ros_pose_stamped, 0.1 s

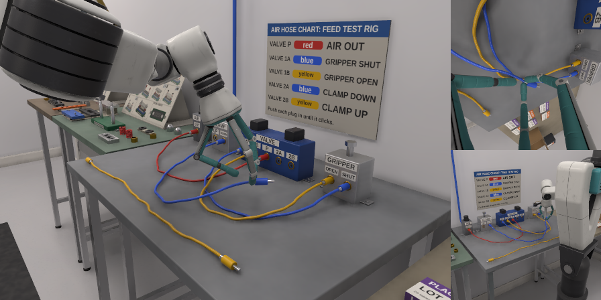R 490 -541 927, 20 -37 -91, 44 -79 42, 15, tips 0 -27 168, 7 -1 195, -8 -1 195. Base. Camera -113 -937 1227, 75 58 -31, 61 -79 -1
pose: {position: {x: 0.4905, y: -0.5409, z: 0.9274}, orientation: {x: 0.946, y: 0.245, z: 0.050, w: 0.207}}
gripper: {position: 0.0150}
thumb: {thumb_x: 0.0000, thumb_y: -0.0267, thumb_z: 0.1676}
index: {index_x: 0.0069, index_y: -0.0013, index_z: 0.1949}
middle: {middle_x: -0.0078, middle_y: -0.0012, middle_z: 0.1948}
base: {forward: 0.0000, left: 0.0000, turn_left: 0.000}

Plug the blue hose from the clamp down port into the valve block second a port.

pose: {position: {x: 0.5278, y: -0.5179, z: 0.9288}, orientation: {x: 0.915, y: 0.342, z: 0.071, w: 0.200}}
gripper: {position: 0.0244}
thumb: {thumb_x: 0.0000, thumb_y: -0.0270, thumb_z: 0.1674}
index: {index_x: -0.0150, index_y: -0.0052, index_z: 0.1851}
middle: {middle_x: 0.0138, middle_y: -0.0042, middle_z: 0.1851}
